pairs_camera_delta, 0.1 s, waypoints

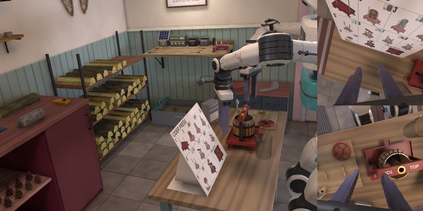R 467 -44 1593, 9 93 37, -71 32 -63, 57. L 261 86 1250, 9 93 37, -2 -37 93, 41. Base. Camera 1445, -9 -93 -36

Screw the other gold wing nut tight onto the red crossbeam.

R: position x=+24 y=-6 z=+40 rotation rx=-0.8 ry=-8.6 rz=-3.9 | L: position x=+1 y=-1 z=+0 rotation rx=-0.1 ry=+0.1 rz=-0.2 | base forward=+0 left=+0 turn_left=+0.0
